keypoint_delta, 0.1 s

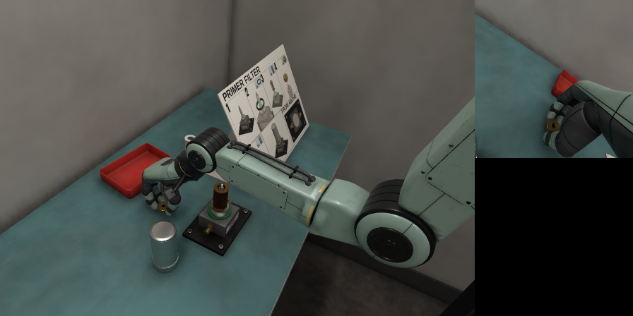R -130 617 557, 0 100 -1, -79 0 61, 21, tips 19 36 148, 31 76 149, 7 77 149, -14 52 68. Camera 636, 5 63 78, 100 -9 0

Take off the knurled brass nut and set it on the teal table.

R500501500492500508511500493t499499500i501500500m501501500r500500500
